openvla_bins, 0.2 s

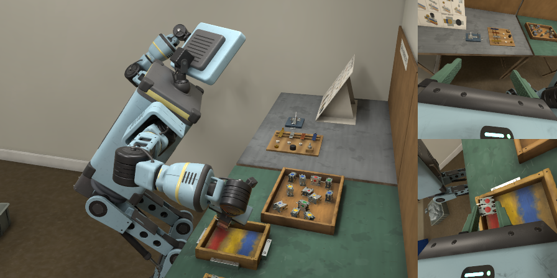R 53 230 1328, -7 40 91, 89 45 -13, 35. L 8 -394 2227, 71 68 -18, -53 34 -78, 110. Base. Camera 791, -1 -92 -38

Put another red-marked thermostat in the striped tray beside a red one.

124 138 135 128 128 128 58 128 128 128 128 128 128 255 128 128 128
